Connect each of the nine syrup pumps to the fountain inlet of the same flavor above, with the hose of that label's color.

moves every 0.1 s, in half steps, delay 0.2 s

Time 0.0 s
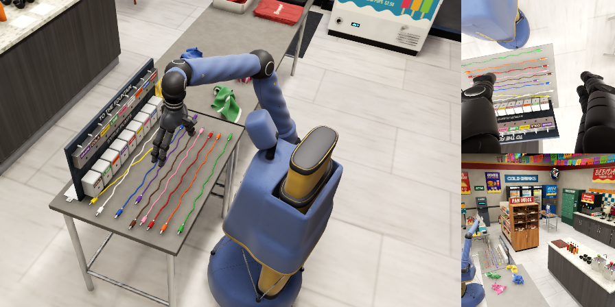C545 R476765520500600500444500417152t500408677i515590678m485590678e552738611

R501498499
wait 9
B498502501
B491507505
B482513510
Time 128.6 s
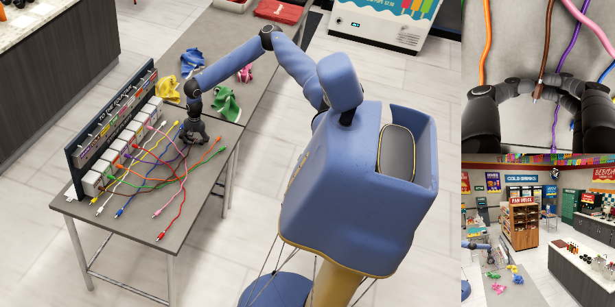C545 R488889651501600507402499522009t500484657i515516658m485515659e572749687

Rt500521486
R506492497t500522486i500481490
R510476495501502499500e501486501
R521470489501508499500
R538474478500516500500
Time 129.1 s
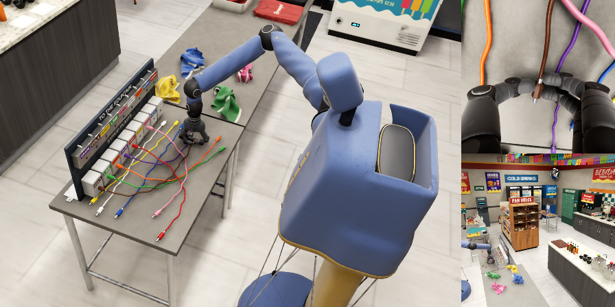C545 R489888651501600507403500522008t500484657i515515659m485515660e572748687

R549486472500520500500t500522485i500481490m500478488
R549498475500520500500
R535510481500516500500
R518520487
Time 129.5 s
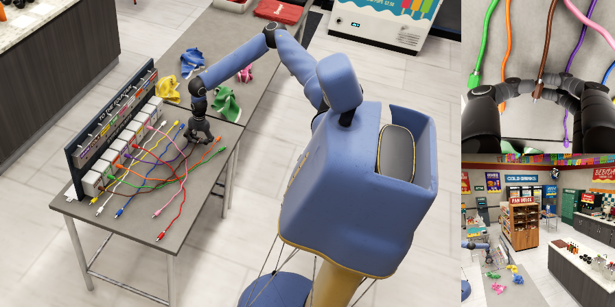C545 R497884647502600507406499533008t500484657i515515659m485515660e578748689

R507520493t500520487i500483491m500480489
Rt500509494i500493496m500491495
R501498499t500496500i500504500m500504499
Rt500491502i500508501m500508500
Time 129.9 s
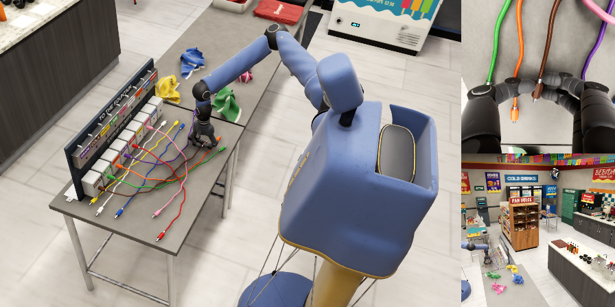C545 R500888644502600507408500538008t500484657i515515659m485515660e578750689

Rt500491502i500509501m500509500
Rt500493501
Rt500498500i500502500m500502500
hold
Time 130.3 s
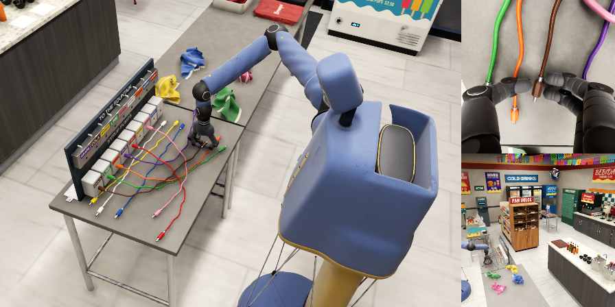C545 R500888645502600507408500538025t500475659i515523660m485523660e578750689

Rt500501500
hold
hold
R501494499
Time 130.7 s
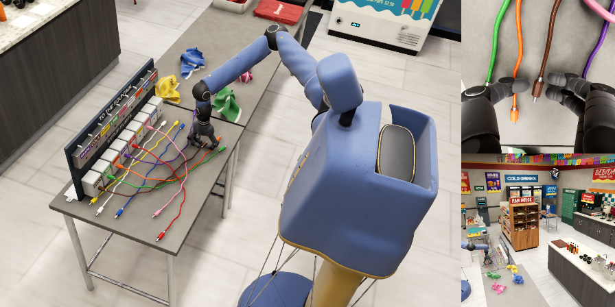C545 R500888645502600507408500538027t500475659i515524660m485524660e578750689

hold
hold
hold
R501476499497502500500
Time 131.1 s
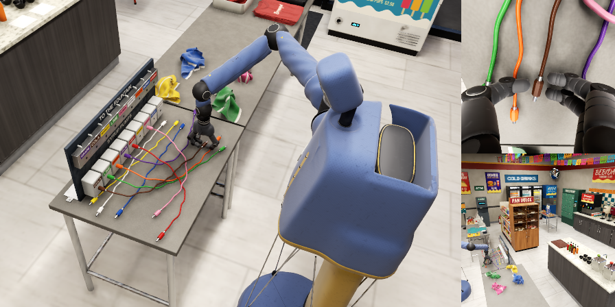C545 R500887645502600507408500538026t500475659i515524660m485524660e578750689

R501450499496502502500e520476508
R501424499494500503500
R500414494492496503500
R491426483493488502500
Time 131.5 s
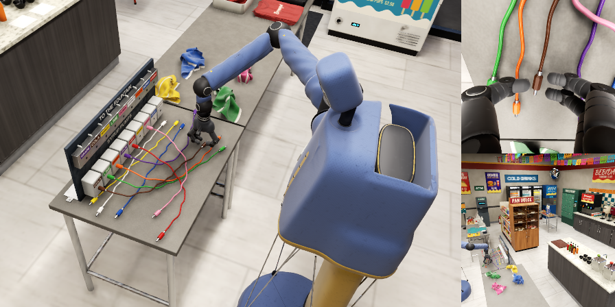C545 R500878645501600504408500539026t500475659i515524660m485524660e583745691

R478450468497476500500e483480495
R459474445500458497500e440482482
R441488428501444499500e413484470
R435496417503434500500e400488460
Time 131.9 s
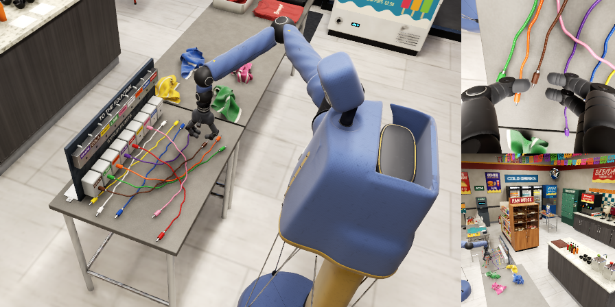C545 R495867638500600501402500521026t500475659i515524660m485524660e580740689

R437496413503430500500
R434492410503430500500
R432492409504428501500e401492448
R434494410503428503500e409486445
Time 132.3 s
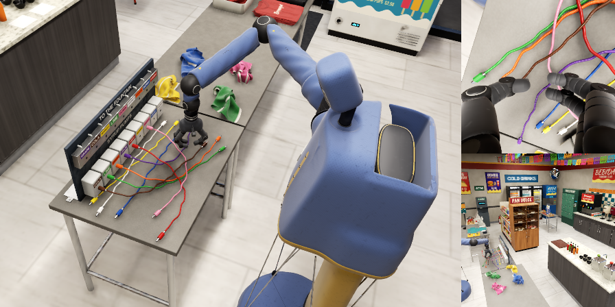C545 R481867620500600503404501471026t500475659i515524660m485524660e558737680

R432496411501428501500
R434496413501430501500
R430490411502430504500e423490441
R434496410502428504500e425490437
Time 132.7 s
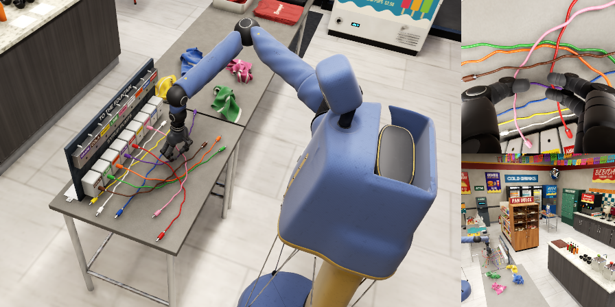C545 R466866601497600503433501426026t500475659i515524660m485524660e538735667

R432494411500428503500e430492437
R432496411500428503500e436494437
R434494413500428503500e437492432
R432494411500428503500e439490428
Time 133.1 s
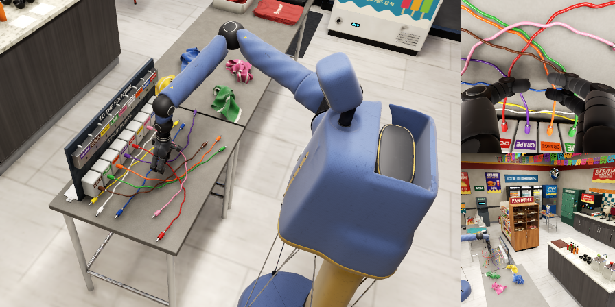C545 R451866582494600501481500402026t500475659i515524660m485524660e522732652

R432494411499428504500e444494431
R432494411499430504500e446494427
R434494413499430504500e447494422
R432496411499428504500e450494419
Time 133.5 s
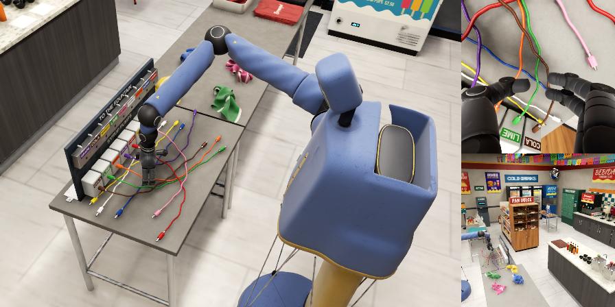C545 R436865563493600497534500406026t500475659i515524660m485524660e509729635

R432496414499428504500e451496415
R437494418497432503500e457496418
R441492425497440503500e461498419
R456494442497454503500e471502437
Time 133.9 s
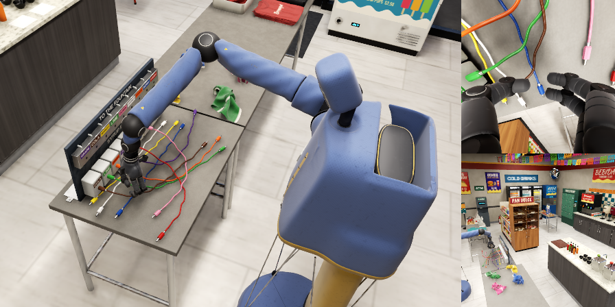C545 R422865545494599492577499436026t500475659i515524660m485524660e499727616

R472496460499468501500e480502454
R488498481499484501500
R498498493
hold
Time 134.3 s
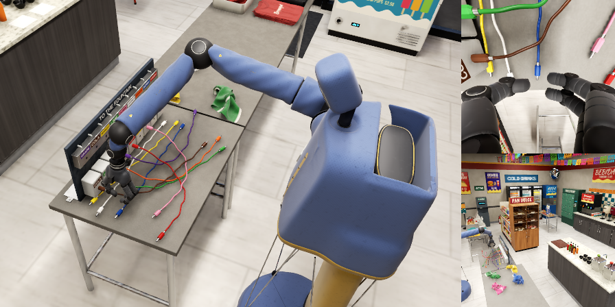C545 R415864535496599489591499458026t500475659i515524660m485524660e494726606

hold
R500522497503500500500
R500548497504500498500
R500570497507502498500
